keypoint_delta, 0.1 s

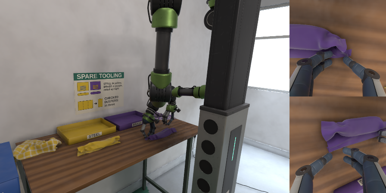R 185 453 1218, -25 94 -23, -70 -34 -62, 24, tips 0 -21 145, 12 20 147, -12 20 146. L 38 482 1061, 0 100 0, -74 0 -67, 24, tips 0 21 145, 12 -20 146, -12 -20 147. Base. Camera 1344, 1 21 98, 100 -4 0

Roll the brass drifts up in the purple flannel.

R500500500503501502497498497t500500500i500500500m500500500 L500505498496500498503500504t500499500i500501500m500501500 B500500500
